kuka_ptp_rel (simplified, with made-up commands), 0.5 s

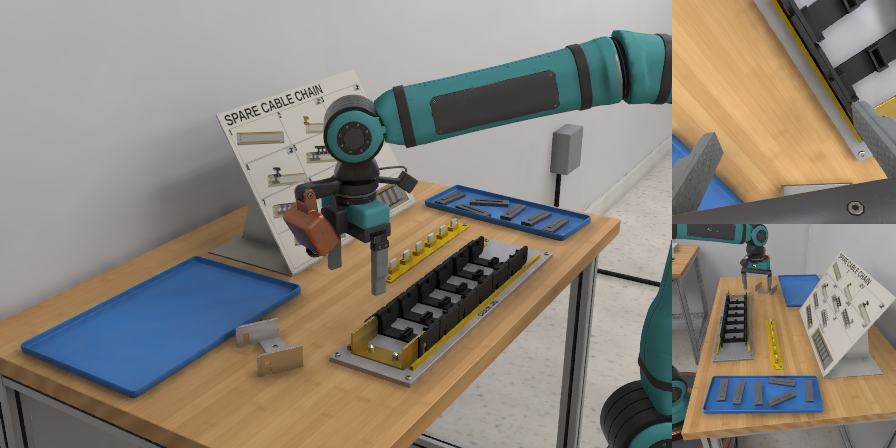R joints -49 -11 113 -1 78 -34, 379 357 935, 0 -1 -100, -99 12 0, 101. Camera -521 1189 1504, 70 -61 -37, -67 -75 -2

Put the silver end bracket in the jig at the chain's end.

PTP_REL {A1 -6.41, A2 8.96, A3 -8.20, A4 -0.07, A5 -0.86, A6 14.19}
